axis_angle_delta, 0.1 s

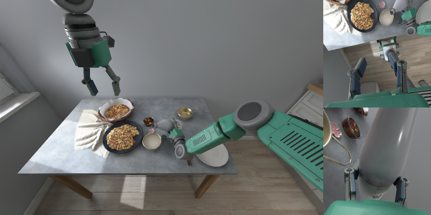R 629 -52 110, 95 28 -12, 24 -42 87, 70. L 427 170 488, 0 0 -100, 0 -100 0, 56. Base. Head 0 40. Camera 130 1 676, 76 0 -65, 0 -100 0

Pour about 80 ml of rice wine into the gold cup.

right position: 0.1 -0.4 -0.4; rotation: -0.87 -0.49 0.00 2.9; gripper: 6.5
left position: 0.0 0.0 0.0
base: 0.0 0.0 0.0
head: 0.1 0.0
